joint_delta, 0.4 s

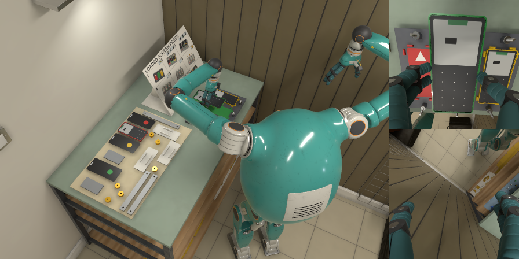R joints -18 110 63 122 -55 106 137, 267 -350 1153, 0 0 -100, 0 100 0, 126, tips 0 -75 146, 12 74 147, -12 74 147. L joints 82 53 -69 92 -99 88 15, 513 189 894, 4 6 -100, 75 -66 -1, 70, tips 0 45 145, 12 -43 147, -12 -43 147. Torso joints 472. Base. Camera -711 571 2262, 60 -15 -79, -23 -97 0

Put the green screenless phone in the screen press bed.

R500499500500500500500500 L504476496478493495501485t500481498i500515499m500515499 B500500500
